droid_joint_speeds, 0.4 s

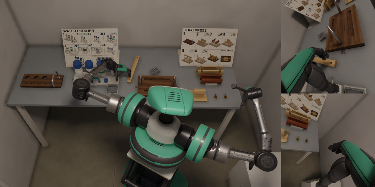R joints 96 81 -55 120 -98 88 -144, 462 -317 306, 0 0 -100, 100 1 0, 96, tips 15 -12 123, 21 106 124, 4 106 125, -13 107 122, -28 104 102. L joints 65 111 -73 106 126 -46 -51, 388 488 91, -1 0 -100, -85 53 1, 85, tips 15 4 124, 23 -97 125, 6 -97 125, -10 -41 64, -22 -40 57. Torso joints 215. Base. Camera -595 -218 1533, 52 29 -80, 51 -86 1

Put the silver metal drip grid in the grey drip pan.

[0.00, 0.00, 0.00, 0.00, 0.00, 0.00, 0.00, 0.00, 0.000, 0.000, 0.000, 0.000, 0.000, 0.000, 0.000, 0.000, 0.000, 0.000, 0.000, 0.000, 0.000, 0.000, 0.000, -0.44, -0.56, 0.84, 0.15, -1.73, -0.16, 2.59, 0.11, 0.000, 0.000, 0.000, 0.000, 0.000, 0.000, 0.000, 0.000, 0.000, 0.000, 0.000, 0.003, 0.002, 0.001, 0.003, 0.000, 0.000, 0.000, 0.000]
